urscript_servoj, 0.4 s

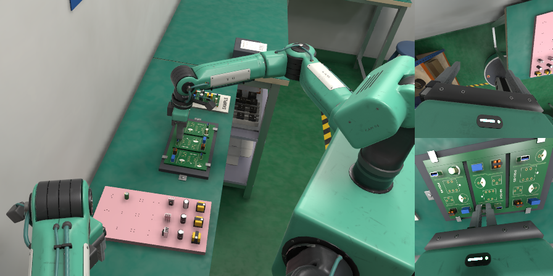R joints 87 47 -95 96 -92 84 -155, 614 -266 37, -1 0 -100, -40 92 0, 11. L joints 109 75 -90 122 104 -103 49, 439 376 223, 0 0 -100, 0 -100 0, 110. Torso joints 543. Camera 109 632 915, 31 -69 -65, -86 -49 11
servoj([1.5263, 0.8255, -1.6530, 1.6749, -1.6088, 1.4614, -2.6993]) # right
rq_move(230) # right
servoj([1.9075, 1.3144, -1.5657, 2.1335, 1.8229, -1.8016, 0.8494]) # left
rq_move(0) # left
set_torso([0.543])

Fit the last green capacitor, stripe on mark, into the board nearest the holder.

servoj([1.5305, 0.8255, -1.6508, 1.6779, -1.6056, 1.4674, -2.7041]) # right
rq_move(195) # right
